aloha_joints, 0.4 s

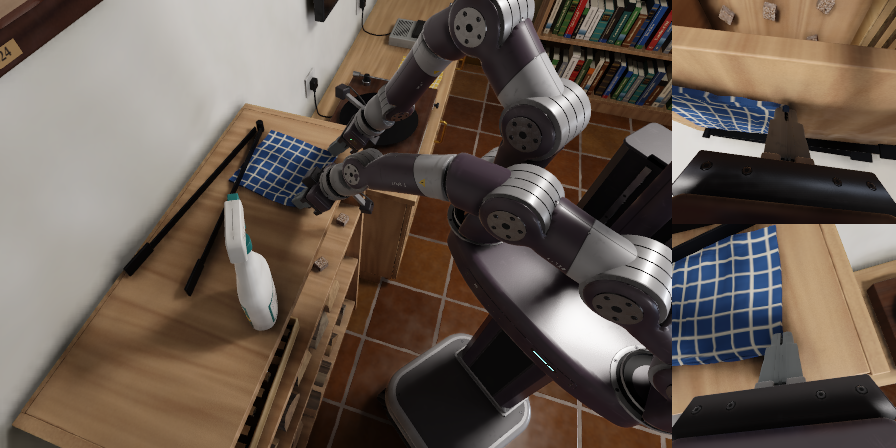R joints 82 -8 49 114 116 18 42, 175 -554 324, 35 -49 -80, -83 -56 -2, 1. L joints -70 61 5 52 -20 23 28, 324 -459 323, 34 -56 -76, 85 53 -1, 2. Torso joints 855. Camera 553 68 1032, -30 -50 -82, -85 53 -1
[-1.225, 1.057, 0.093, 0.909, -0.353, 0.400, 0.496, 0.03, 1.426, -0.140, 0.847, 1.988, 2.030, 0.310, 0.729, 0.01, 0.855]

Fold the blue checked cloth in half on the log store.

[-1.218, 0.940, 0.163, 1.026, -0.379, 0.359, 0.519, 0.01, 1.458, -0.151, 0.789, 2.086, 1.932, 0.338, 0.793, 0.02, 0.860]
